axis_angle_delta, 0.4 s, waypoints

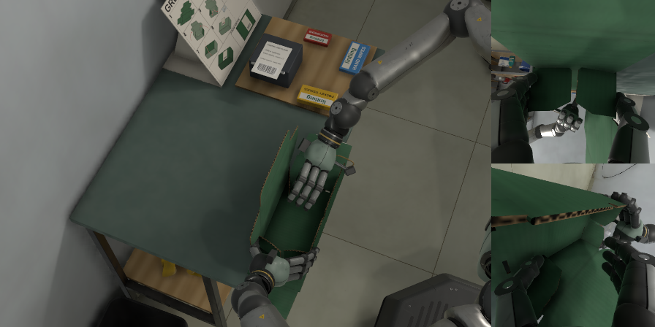R 553 -19 861, 21 81 -54, -35 58 74, 94, tips 0 -57 145, 23 56 146, 0 55 147, -23 55 147. L 532 122 846, -1 -82 -57, 100 -1 0, 126, tips 0 74 144, 23 -63 147, 0 -73 145, -23 -74 145. Base. Camera 284 731 2371, 24 -45 -86, -92 -40 -5

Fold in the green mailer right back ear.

right position: -2.5 -5.0 0.6; rotation: 0.22 -0.50 0.84 9.5; gripper: 9.3; thumb: 0.0 0.2 0.0; index: 0.0 0.0 0.0; middle: 0.0 0.0 0.0; ring: 0.0 0.0 0.0
left position: -0.1 0.0 -0.4; rotation: 0.42 0.60 0.68 0.4; gripper: 11.4; thumb: 0.0 -1.4 0.4; index: 0.0 1.1 0.2; middle: 0.0 0.8 0.2; ring: 0.0 0.5 0.2
base: 0.0 0.0 0.0
